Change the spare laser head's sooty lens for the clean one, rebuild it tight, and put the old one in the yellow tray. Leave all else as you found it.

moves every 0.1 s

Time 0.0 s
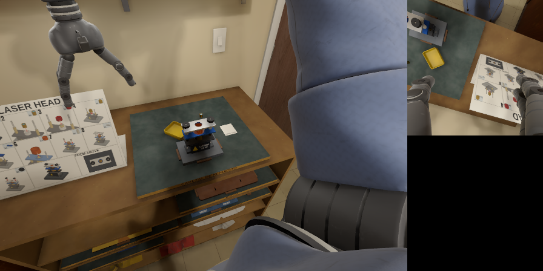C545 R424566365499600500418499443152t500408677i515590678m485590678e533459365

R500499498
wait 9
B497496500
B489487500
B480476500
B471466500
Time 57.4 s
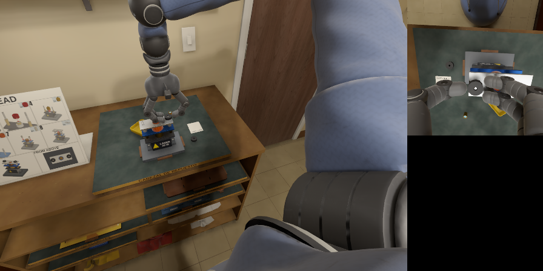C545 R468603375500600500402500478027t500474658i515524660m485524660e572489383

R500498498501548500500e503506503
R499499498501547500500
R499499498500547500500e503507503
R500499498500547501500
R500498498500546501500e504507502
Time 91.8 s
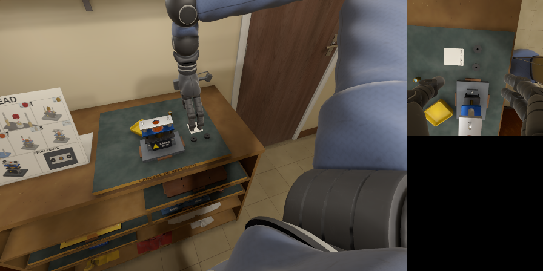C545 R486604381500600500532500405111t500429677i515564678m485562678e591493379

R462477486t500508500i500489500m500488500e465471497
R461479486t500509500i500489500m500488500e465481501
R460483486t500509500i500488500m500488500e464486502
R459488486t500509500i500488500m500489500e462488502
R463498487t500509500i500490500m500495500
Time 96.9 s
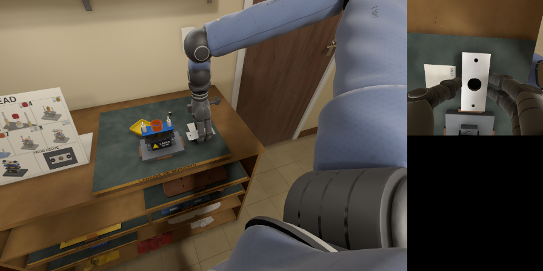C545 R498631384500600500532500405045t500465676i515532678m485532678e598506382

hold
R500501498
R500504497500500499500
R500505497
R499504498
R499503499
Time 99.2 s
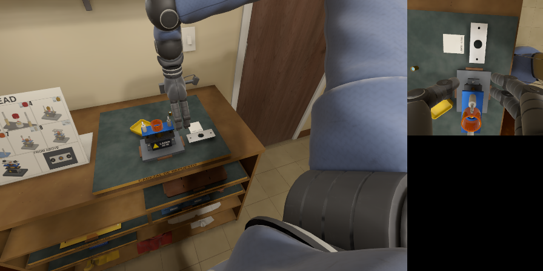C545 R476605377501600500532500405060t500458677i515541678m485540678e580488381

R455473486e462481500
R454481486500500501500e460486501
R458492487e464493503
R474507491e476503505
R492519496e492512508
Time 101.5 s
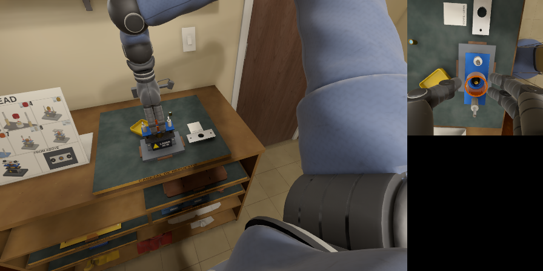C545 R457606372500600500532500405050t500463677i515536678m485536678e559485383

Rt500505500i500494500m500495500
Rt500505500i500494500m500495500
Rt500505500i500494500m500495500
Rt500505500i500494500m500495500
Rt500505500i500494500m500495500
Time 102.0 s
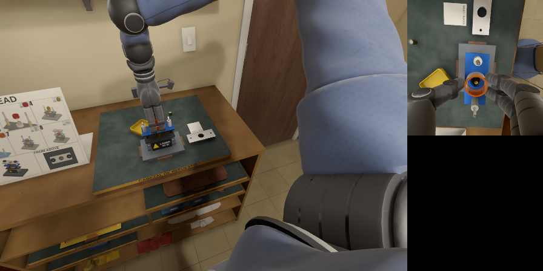C545 R457606372500600500532500405036t500470677i515528679m485529678e559485383

Rt500501500i500499500m500499500
Rt500504499i500497499m500497499
Rt500508497i500494498m500494498
Rt500511496i500492497m500492497
Rt500510497m500493498
R500496498t500510497i500492498m500492498
R500491498
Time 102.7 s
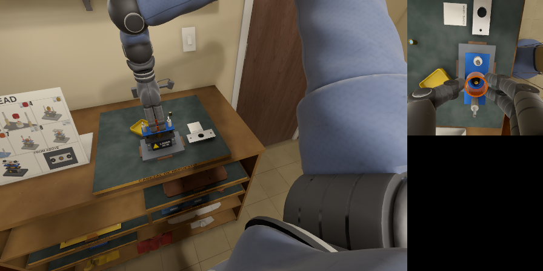C545 R457606372500600500532500405034t500471676i515527678m485528678e559484383

R498482498
R496472498
R487467497
R472467497e479482492
R459480496e463486494
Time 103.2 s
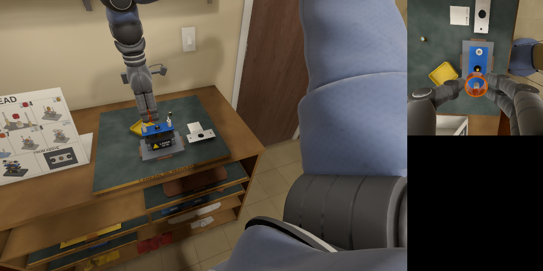C545 R451593372500600500532500405034t500471676i515527678m485528678e555478379

R451498495e454496499
R451514495e451507504
R455524495e454514506
R459532495500500501500e458520508
R464537495e460523508
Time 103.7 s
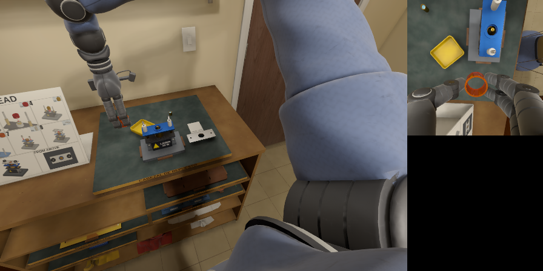C545 R429599370501600500532500405034t500471676i515527678m485528678e529480380

R469541496e464526509
R475545496e469530509
R482545497e476530509
R490542498e483528509
R496533499e490522508
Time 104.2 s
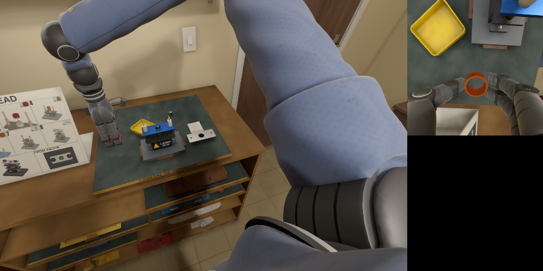C545 R415624369501600500532500405034t500471676i515527678m485528678e513493383

R499522498
R500512498
hold
hold
hold
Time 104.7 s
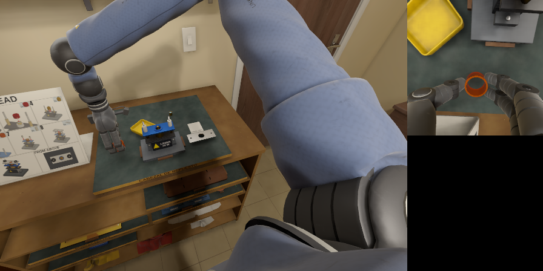C545 R414631369500600500532500405034t500471676i515527678m485528678e511498385

R500503499499500500500
R500507500
R500507500
R500504499
R500502498
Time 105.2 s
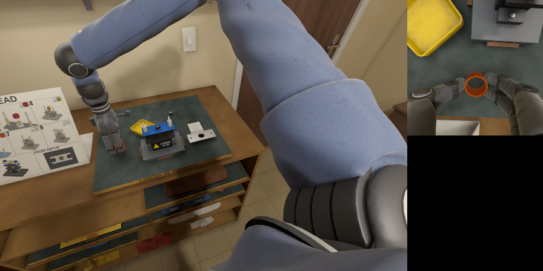C545 R414634369500600499532499405034t500471676i515527678m485528678e511500386

R500501498
R500501498
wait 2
R500500498t500505499i500496499m500496499
Rt500499500i500499500m500499500
R500499498t500498500i500502500m500502500
R500498499t500498500i500503500m500503500
R500494499t500497500i500504500m500504500
R500489498t500495500i500507500m500506500
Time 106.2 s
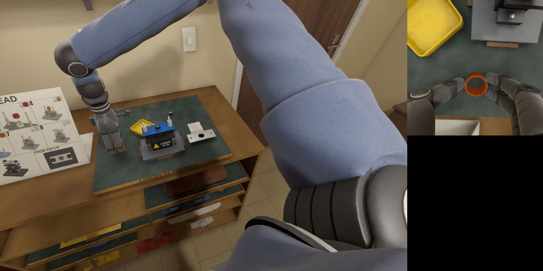C545 R414633369500600499532499405041t500467676i515530678m485531678e511500386

R500484498m500504500
R501481499
R507471499500500499500i500501500e510483495
R515460498499500498500e518476494
R525454497e529475495
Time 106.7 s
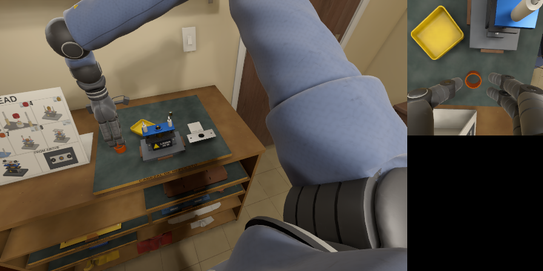C545 R419618369501600499532498405048t500464676i515535678m485535678e517491383

R533455497499500499500e537477496
R538459497498500498500e540479495
R541462498
R542473498498500497500
R539485497498500497500
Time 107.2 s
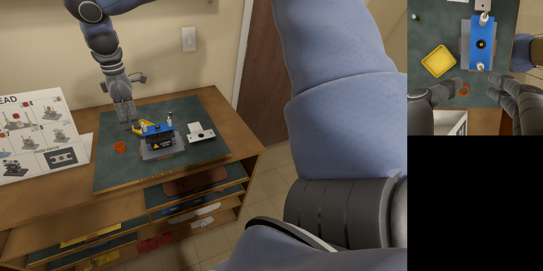C545 R440599368503600496532495405048t500464676i515535678m485535678e539480381

R525503498
R508517499
R500519499e492509505
R499513498
R500505497
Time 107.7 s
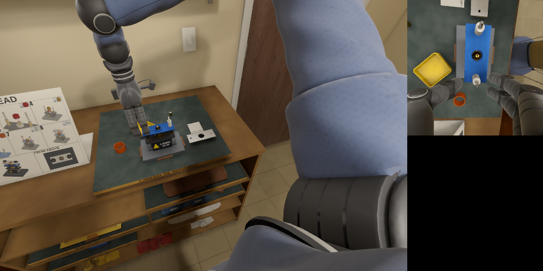C545 R444606368504600495532494405048t500464676i515535678m485535678e543483383

hold
R500498499
hold
hold
hold
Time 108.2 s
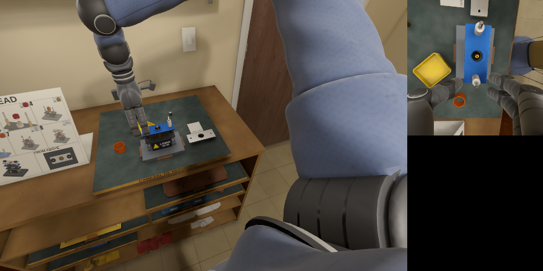C545 R444606368504600495532494405048t500464676i515535678m485535678e543483383

hold
R499499498
hold
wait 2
Rt500505500i500495500m500495500
hold
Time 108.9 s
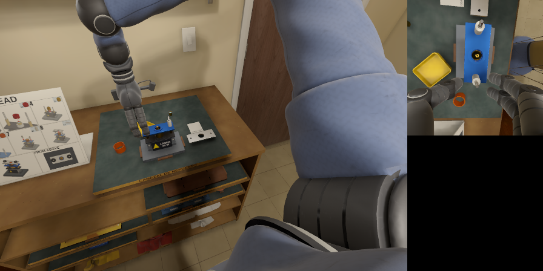C545 R444606368504600495532494405048t500464676i515535678m485535678e542484383

Ri500495500m500495500
Rt500504500i500495500m500495500
Rt500504500i500495500m500495500
Rt500504500i500495500m500495500
Rt500504500i500495500m500495500
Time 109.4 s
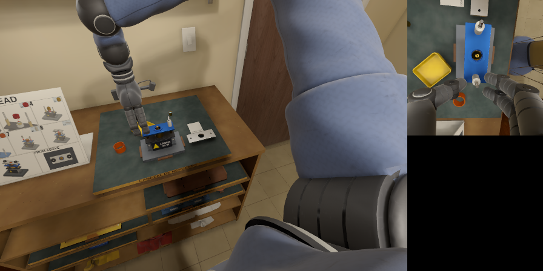C545 R444606368504600495532494405032t500472676i515526678m485526678e542483383

Rt500504500i500495500m500495500
Rt500504500i500495500m500495500
Rt500504500i500495500m500495500
Rt500504500i500495500m500495500
Rt500504500i500495500m500495500
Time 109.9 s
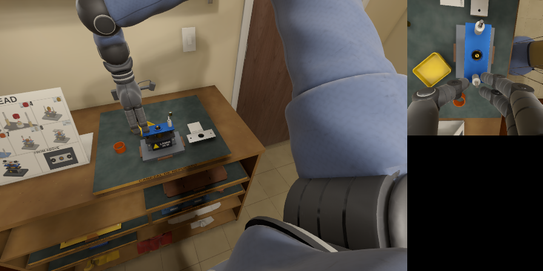C545 R444606368504600495532494405018t500478676i515519678m485519678e542483383

Rt500504500i500495500m500495500
Rt500504500i500495500m500495500
Rt500504500i500494500m500495500
Rt500504500i500499499m500495500
Rt500504500i500500499m500495500
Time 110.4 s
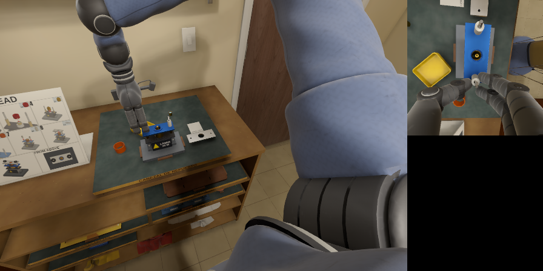C545 R444606368504600495532494405007t500484676i515514679m485511678e542483383

Rt500499500i500498499m500498500
Rt500502499i500494499m500499499
Rt500503499m500499499
R500494498t500503499m500500499
R500486499t500502499i500496498
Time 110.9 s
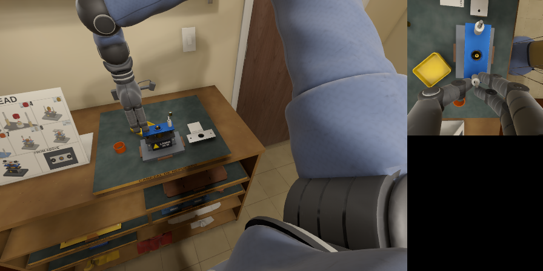C545 R444606368504600495532494405004t500485676i515514679m485508677e543483383

R500481499
R500479498
R499479498
R499478499e502489493
R493481503500500499500
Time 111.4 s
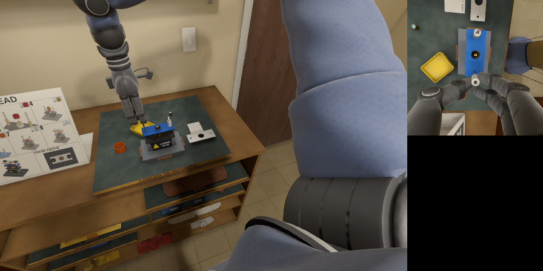C545 R444595368504600495532494405004t500484676i515514678m485509677e545478380

R482486511
R472499518
R466514523
R464524524e463515505
R464528524e462518505
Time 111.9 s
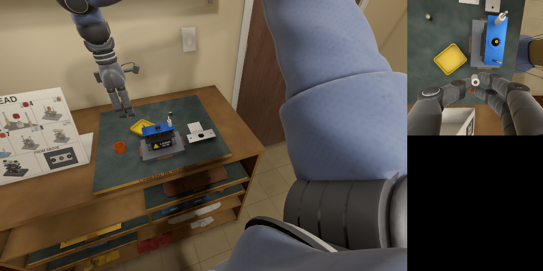C545 R430598378505600495532493405004t500484676i515514678m485509677e530480380

R466531522i500496499e464521506
R468533521t500503499i500495499m500499500e465524506
R470534519t500504499e467526506
R471537519e467529506
R475538516m500499500e471529505
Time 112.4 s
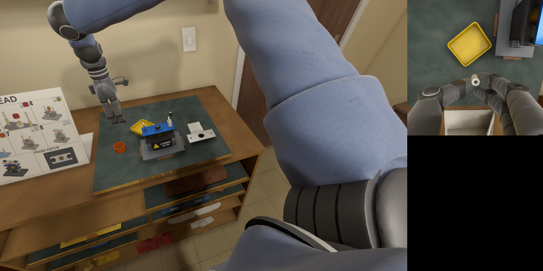C545 R413616391506600495532493405003t500485676i515514679m485508677e510492382

R482536511i500494498e478527505
R490529505m500499500e487522505
R497519501e494516505
R500511498500500501500e498511504
R500503498t500502499i500495498m500501500
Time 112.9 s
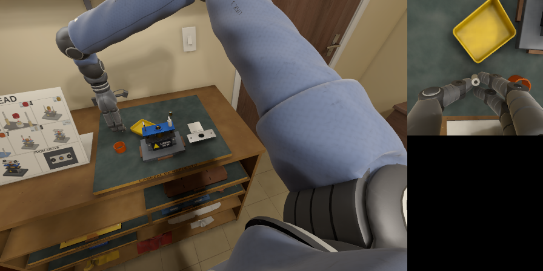C545 R408630394505600495532493405003t500485676i515514679m485507677e504500384

hold
hold
hold
R500502499
R500505499499500500500
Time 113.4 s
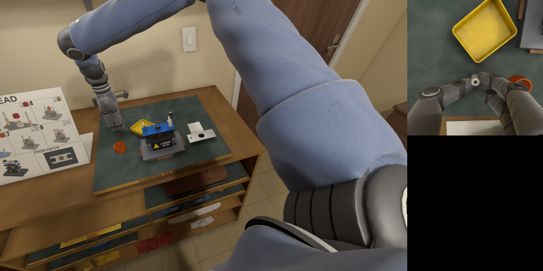C545 R408631394505600495532493405004t500484676i515513679m485508677e504501384

R500506499
R499504499
R499503498
R500501498
R500500499
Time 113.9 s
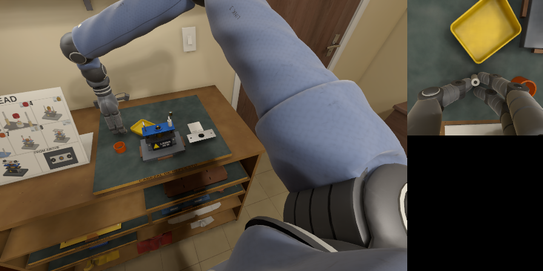C545 R408634394505600494532493406004t500484676i515513678m485508677e504503385

R500500499
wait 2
R500499499t500501499i500498499
Rt500499500i500499500
R500498498t500498500i500501500m500502500
R500496498t500497500i500503500m500503500
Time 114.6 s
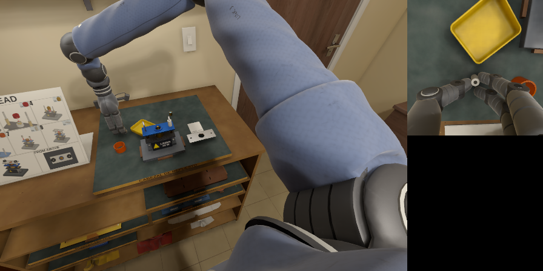C545 R408634394505600494532492406006t500483676i515514679m485509677e504503385

R500486499t500496500i500504500m500505500
R501475498t500493500i500508499m500511500
R509466495500497500500t500495501i500507500m500511501
R519463492500494500500t500497500i500505500e518475495
R529462490501493500500t500499500
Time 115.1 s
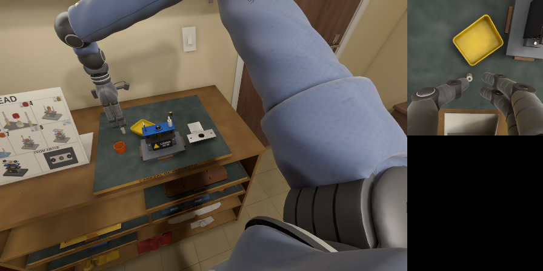C545 R413619392504600495537493408023t500476676i515522678m485521678e510494383

R535464488501493499500
R539466487500493499500m500501500
R541468486499494499500
R542471485499494499500e541481496
R544473484500493499500e542481494
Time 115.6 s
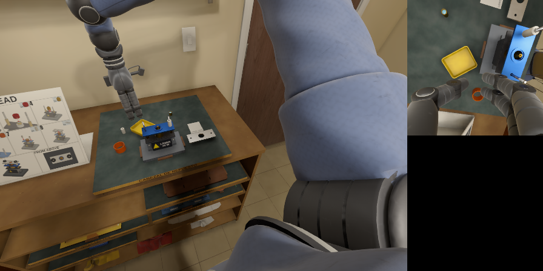C545 R435602385505600496549494413024t500476676i515523678m485522678e532481381

R545475483500493499500e544484494
R546477483500493499500e544488494
R548481484500493499500e546491494
R547488484499493499500e545496495
R541504485499492499500e536504499
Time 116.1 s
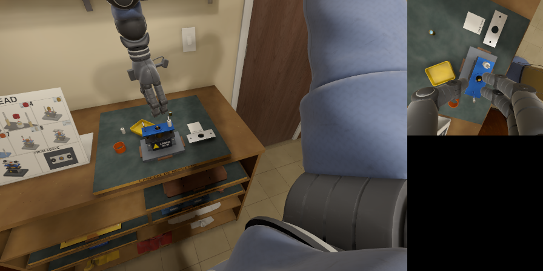C545 R460593377505600497560495420024t500476676i515523678m485522678e557474377

R533519488500491499500
R518526493
R506525497
R500519499
R499511498
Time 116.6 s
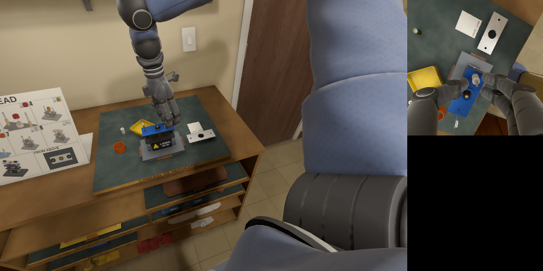C545 R467606375506600497565494424024t500476676i515523678m485522678e563480380

R500504498
hold
hold
hold
Rt500504500i500495500m500497500
Rm500496500
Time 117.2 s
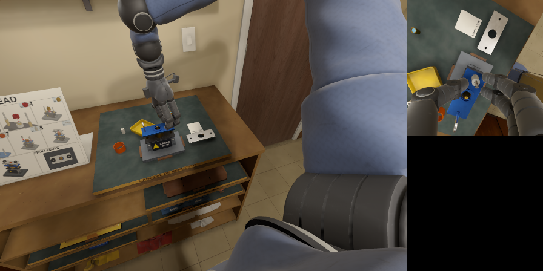C545 R467606375506600497565494424022t500477676i515522678m485522678e563481381

R500499498t500504500i500495500
Rt500504500i500494500m500496500
Rt500504500i500495500m500496500
Rt500504500i500494499m500496500
Rt500504500i500494499m500496500
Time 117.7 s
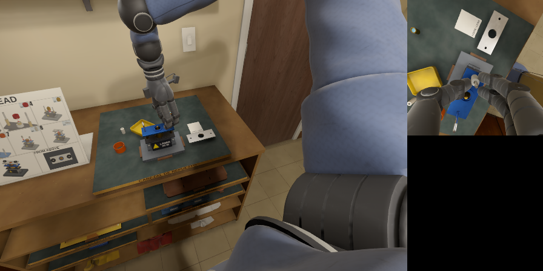C545 R467607374506600497565494424010t500483677i515514678m485515678e563481381

Rt500499500i500499499m500496500
Rm500496501
Rm500496501
Ri500499500m500495500
Rt500503500m500499499
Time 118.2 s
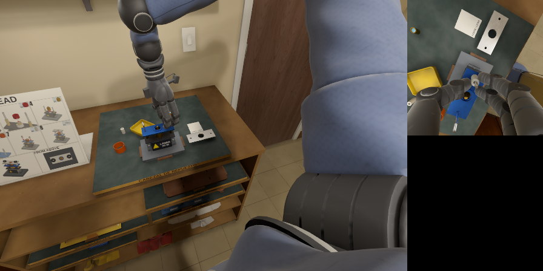C545 R467607374506600497565494424008t500482677i515515678m485510679e563481381

R499497499t500504499i500497499m500499498
R499490498t500503499
R500483498t500503499i500496499m500499500e503492494
R500480498
R500479498
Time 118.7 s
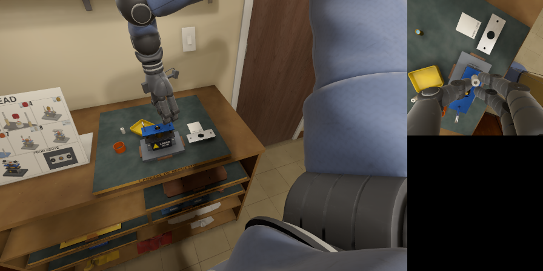C545 R467602374506600498565494424005t500484676i515514678m485509677e564478378

R500478499
R499479501
R492488514
R485499528e484501503
R481512537e478507507
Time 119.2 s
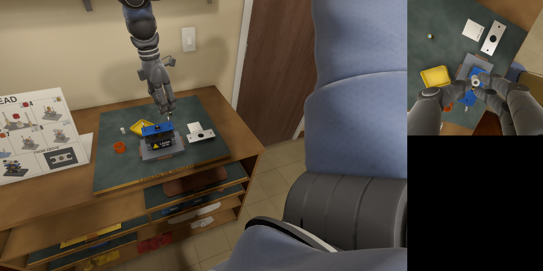C545 R463594381506600497565494424005t500484676i515514679m485508678e562475377

R480519540i500496498e476513511
R481524540t500503499i500495498m500499499e475517513
R482527540t500504499e474519513
R482529538m500498499e474521512
R482530537e473522512
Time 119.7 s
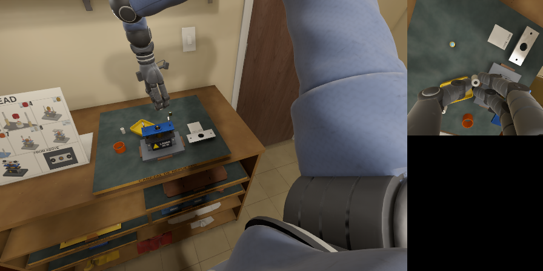C545 R454607403507600497565493424003t500484676i515514678m485507677e548483382

R482533536i500495498e473525513
R483535533501499501500e477533516
R488535525e485541518
R493532517e490534514
R497525508
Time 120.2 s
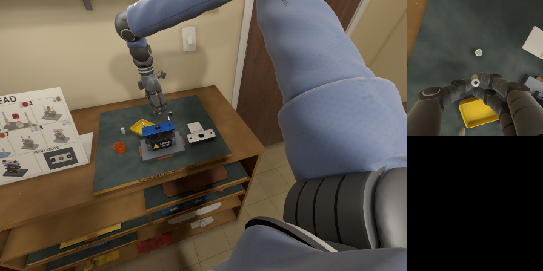C545 R447626419507600496566493425003t500484677i515514678m485506676e537498389

R498515500
R499507497
R500501498
hold
hold
